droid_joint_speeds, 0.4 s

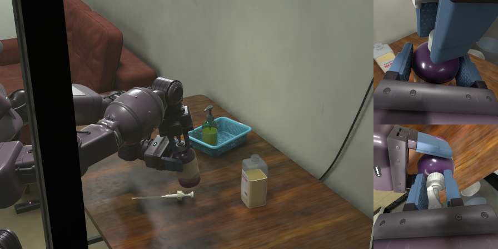R joints 141 18 -70 56 -91 88 -43, 779 213 286, 14 17 -98, 92 35 20, 28. L joints 76 74 -38 127 -11 -63 -108, 785 220 240, 100 -7 0, -7 -98 -20, 68. Torso joints 60. Camera 1289 -1254 1115, -28 85 -44, 95 31 -1

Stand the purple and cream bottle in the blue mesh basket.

[0.00, -0.01, 0.00, -0.01, -0.01, 0.01, 1.96, 0.81, 0.00, 0.00, 0.00, 0.00, 0.00, 0.00, 0.00, 0.38, 0.000]
